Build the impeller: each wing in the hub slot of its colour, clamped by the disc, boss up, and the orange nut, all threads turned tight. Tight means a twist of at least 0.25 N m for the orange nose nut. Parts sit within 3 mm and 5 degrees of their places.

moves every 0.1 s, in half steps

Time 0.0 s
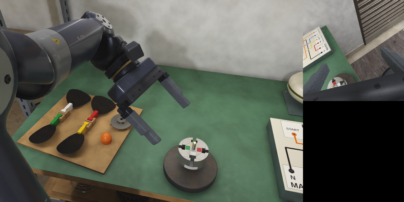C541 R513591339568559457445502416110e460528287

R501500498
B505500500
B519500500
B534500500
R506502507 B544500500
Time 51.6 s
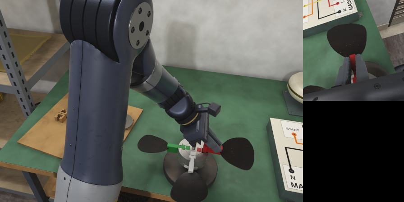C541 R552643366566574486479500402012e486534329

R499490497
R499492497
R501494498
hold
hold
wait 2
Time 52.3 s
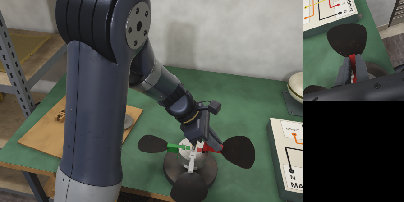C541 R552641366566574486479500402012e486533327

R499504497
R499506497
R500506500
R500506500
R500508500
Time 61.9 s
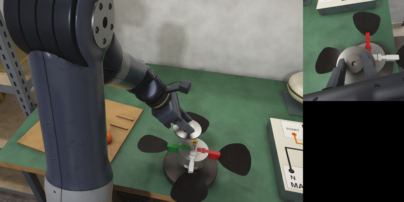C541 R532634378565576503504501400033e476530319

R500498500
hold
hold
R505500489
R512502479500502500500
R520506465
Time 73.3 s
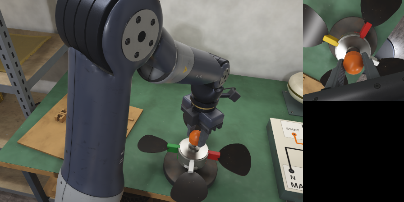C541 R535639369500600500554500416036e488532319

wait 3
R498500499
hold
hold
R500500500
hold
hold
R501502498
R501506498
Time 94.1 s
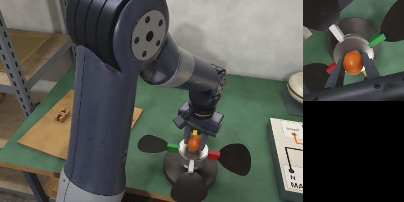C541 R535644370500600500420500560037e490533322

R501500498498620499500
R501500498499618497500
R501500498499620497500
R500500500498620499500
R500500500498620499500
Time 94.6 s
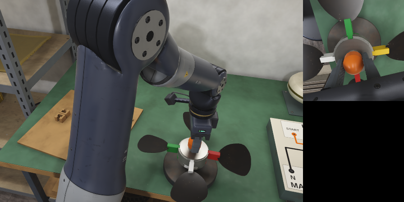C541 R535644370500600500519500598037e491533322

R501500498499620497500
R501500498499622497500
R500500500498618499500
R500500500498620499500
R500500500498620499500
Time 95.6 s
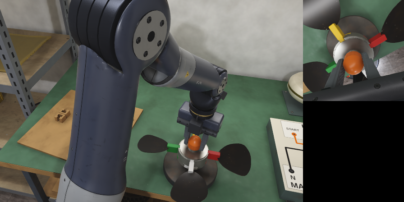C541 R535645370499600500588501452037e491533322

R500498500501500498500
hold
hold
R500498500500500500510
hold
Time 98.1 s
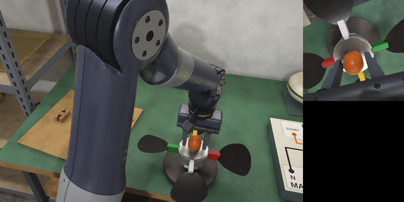C541 R535645370501600500403501525047e490533322

R501498498501382503500
R500500500502382501500
R498500499502380501500
R498500499501380503500
R500498500501380503500
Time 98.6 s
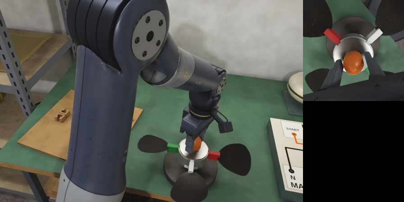C541 R535645370500600500444500417047e491533322

R501498498502380501500
R501500498502388501487
R501500498500430500500
R500500500500476500500
hold
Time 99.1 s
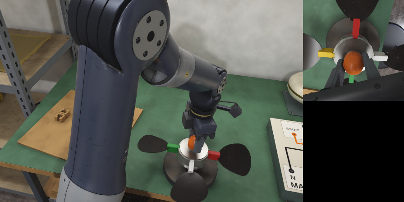C541 R535645370500600500516500401037e491533322

R498498499500508500500
R498498499500550500500
R498498499499594497500
R498498499499616497500
R498498499498622499500
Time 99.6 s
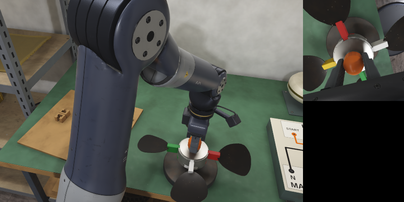C541 R535645369500600500459500409037e491533322

R500498500498620499500
R500498500499622497500
R500498500499620497500
R500498500499620497500
R500498500499618497500
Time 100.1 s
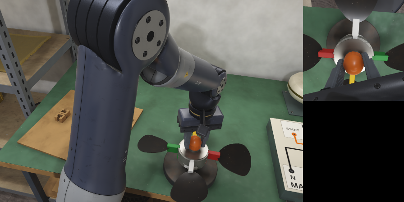C541 R535645369500600500400500497037e491533322

R500498500499620497500
R500498500499620497500
R502498501499620497500
R502500501499620497500
R502500501497620497500
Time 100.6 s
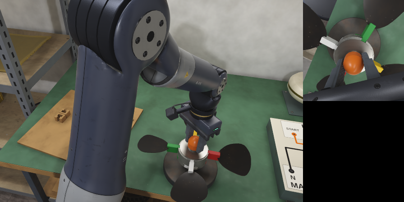C541 R535645369499600500454499589037e491533322

R503500499497620497500
R503498499497620497500
R501498498496620498500
R501498498496618498500
R501498498496620498500
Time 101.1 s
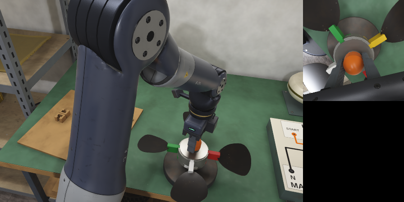C541 R535645370500600500559500580037e491533322

R501498498498612499500
R501498498498570499500
R501498498498526499500
hold
hold
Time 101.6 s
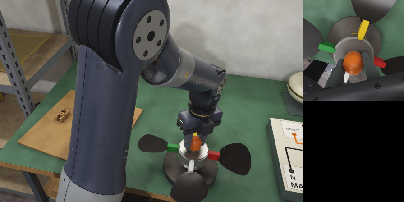C541 R535645370500600500592500538037e491533322

R501498498500500500490
hold
hold
hold
R501498498500502500500
R501498498500508500500
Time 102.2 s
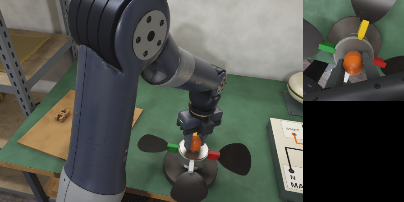C541 R535645370500600500593500537036e491533322

R501498498500512500500
R501498498500516500500
R501498498500516500500
R501498498500516500500
R501498498500516500500
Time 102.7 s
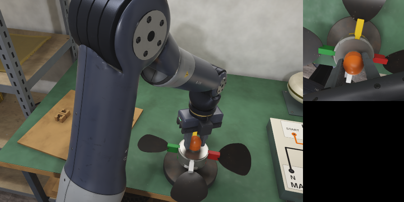C541 R535645370500600500597500524036e491533322

R501498498500518500500
R501498498500518500500
R501498498500518500500
R501498498500518500500
R501498498498514499500
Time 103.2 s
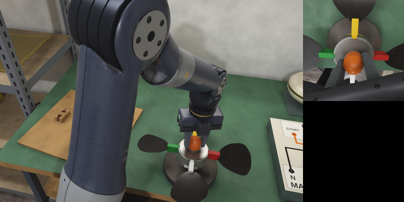C541 R535645370499600500599500511036e491533322

hold
hold
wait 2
R501498498500504500529
hold
hold
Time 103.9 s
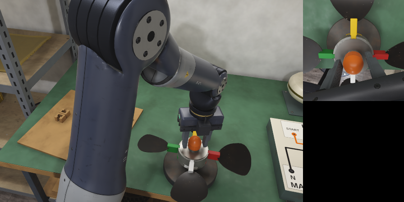C541 R535645370500600500600500509053e491533322

hold
hold
hold
R499492497
R499480497
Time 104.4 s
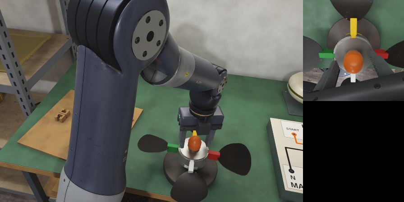C541 R535644369500600500600500509065e491533322

R499464497
R498450499
R492442492506500501500
R484442486513500501500
R469442471523500502500
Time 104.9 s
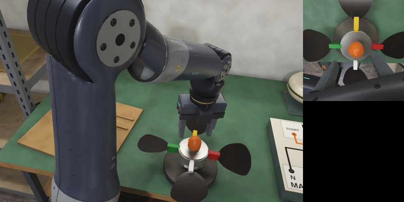C541 R533630368499600507600500509065e483530314

R454444460535500505500
R443444451543500506500
R440444449546500505500
R443444451546500505500
R450450456540500504500
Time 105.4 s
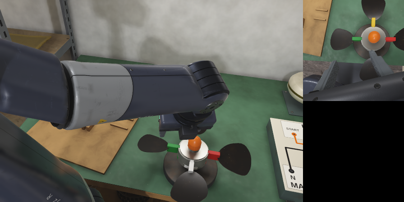C541 R518614354496589546600500509065e456529291

R465464469527500503500
R484484486512500503500
hold
hold
hold
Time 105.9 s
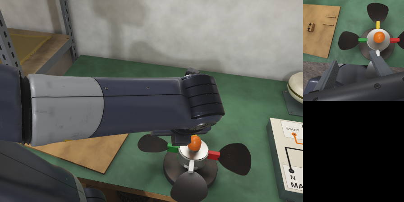C541 R514611351495584553600500509065e446532289

R502500501500500500500
hold
hold
hold
hold
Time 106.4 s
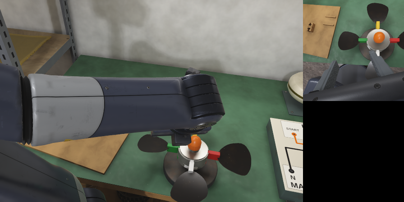C541 R514611352495584553600500509065e446532289

hold
hold
hold
hold
hold
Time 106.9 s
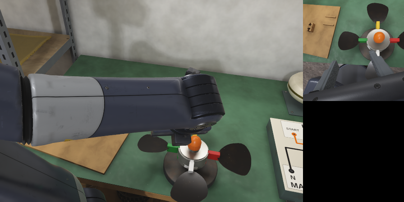C541 R514611352495584553600500509065e446532289

done
